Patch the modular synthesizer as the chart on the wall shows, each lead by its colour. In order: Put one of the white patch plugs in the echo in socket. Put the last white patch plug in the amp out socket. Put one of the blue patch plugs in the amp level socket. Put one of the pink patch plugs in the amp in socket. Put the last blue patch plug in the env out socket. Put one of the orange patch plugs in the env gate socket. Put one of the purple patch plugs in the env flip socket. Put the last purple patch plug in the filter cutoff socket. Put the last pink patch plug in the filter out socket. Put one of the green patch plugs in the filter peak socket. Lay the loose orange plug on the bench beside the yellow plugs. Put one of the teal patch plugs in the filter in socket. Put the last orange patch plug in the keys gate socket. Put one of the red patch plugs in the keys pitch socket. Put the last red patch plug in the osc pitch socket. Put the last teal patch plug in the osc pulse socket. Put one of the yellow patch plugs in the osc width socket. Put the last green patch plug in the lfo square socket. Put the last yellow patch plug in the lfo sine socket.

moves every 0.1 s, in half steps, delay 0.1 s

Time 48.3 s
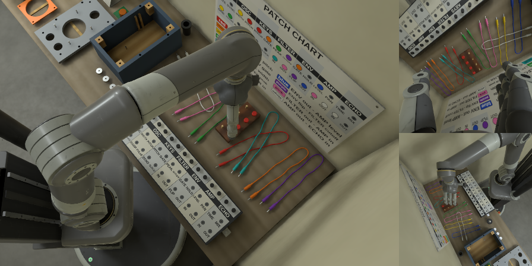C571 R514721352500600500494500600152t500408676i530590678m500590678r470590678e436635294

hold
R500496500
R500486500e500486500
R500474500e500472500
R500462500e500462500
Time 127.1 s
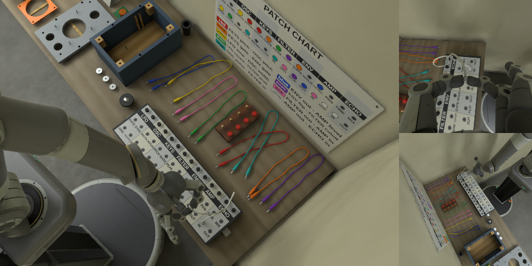C571 R487750280552578465430516430003t500485657i530595676m500512659r470595676e413605300

R505534502457530485500e565592619
R507540501466524485500e552594604
R508546499477518490500
R508546493488510496500
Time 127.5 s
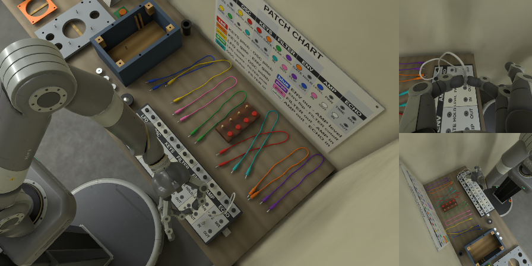C571 R487757280549556434418505443003t500485656i530595676m500512659r470595676e428623323

R508540493
R505524496499500498500
R502508499
hold
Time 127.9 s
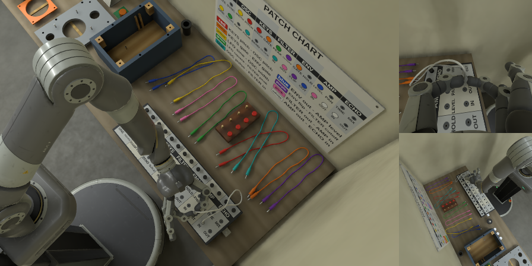C571 R489765278547551428415504447003t500485657i530595676m500512659r470595676e433634331

hold
R501510502502498506500
R501522504503498507500
R503522503501498504500
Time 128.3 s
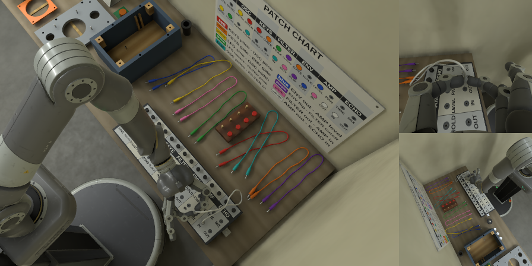C571 R489767279547552429416503447003t500485656i530595676m500512659r470595676e434634330

R503518501
R501514497
R501510497
R501506497
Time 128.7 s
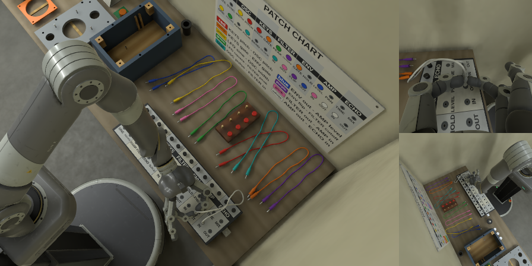C571 R489771279547553429416502446003t500485656i530595676m500512659r470595676e436638332

R500504500
R500504500
R500504500
hold
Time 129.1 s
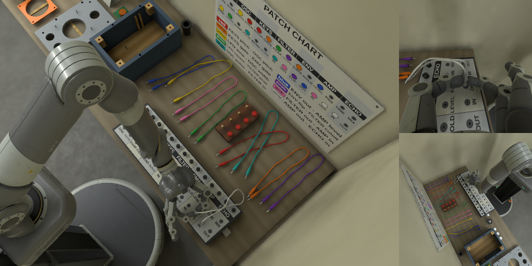C571 R489772278547553430416502446003t500485656i530595676m500512659r470595676e437639332

R500502500
R500504500
R500504500
R501504502
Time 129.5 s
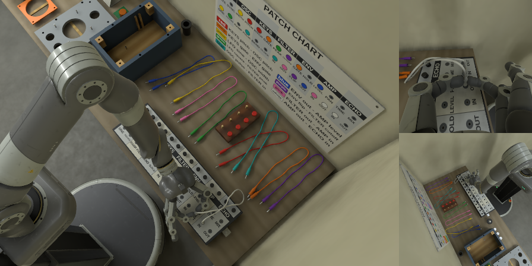C571 R489773278547553429416502446003t500485656i530595676m500512659r470595676e437639332

R501504502
hold
hold
R500500500
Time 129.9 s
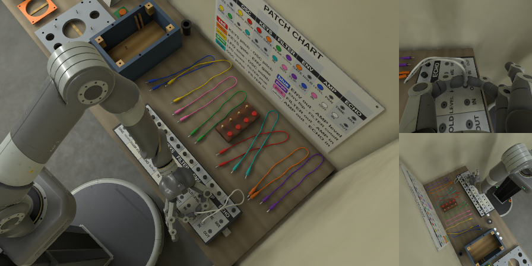C571 R489773278547553429416502446003t500485656i530595676m500512659r470595676e437640332

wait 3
Rt500514492m500476484
Rt500506497m500489494
Rt500499500m500499500
Rt500498500m500501500
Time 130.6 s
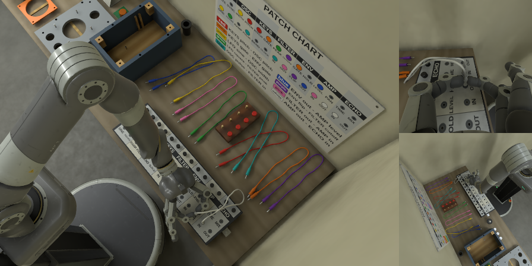C571 R489773278547553430416502446004t500485657i530595676m500512659r470595676e437640332

Rt500497500m500502500
hold
hold
R499492498i500502499m500501499r500502499
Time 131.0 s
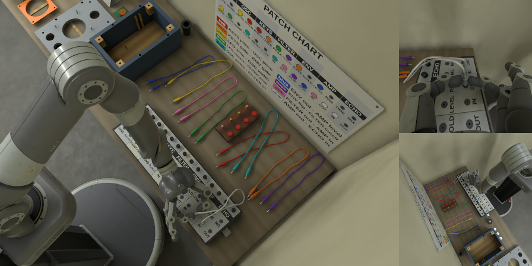C571 R489773278547554430416502446009t500482657i530595676m500515660r470595676e437640332

R497484499i500504498r500504498
R497488499i500513493m500501500r500513493
R497496499499500503500i500519489r500517491
Rt500500501i500519488m500501501r500516490
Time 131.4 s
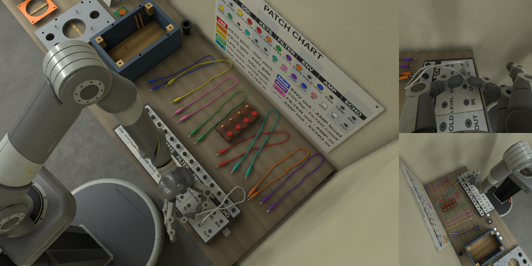C571 R489771278547554430416502446011t500482657i530600673m500516659r470600674e436638332

R500500500500500500500i500515490r500515489
Ri500509493r500512491
Ri500505495r500508493
Rt500502500i500504497m500498500r500504496
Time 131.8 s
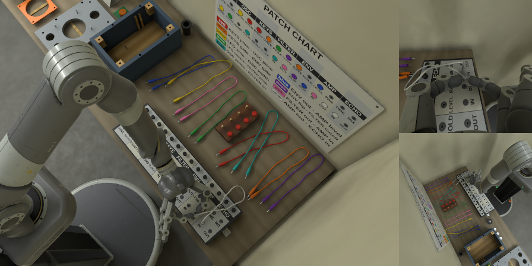C571 R489771278546554429416501446012t500481658i530621660m500516660r470620661e436637331

Rt500505500m500495500r500502498
hold
Rt500504500m500495500
Rt500504500m500495500
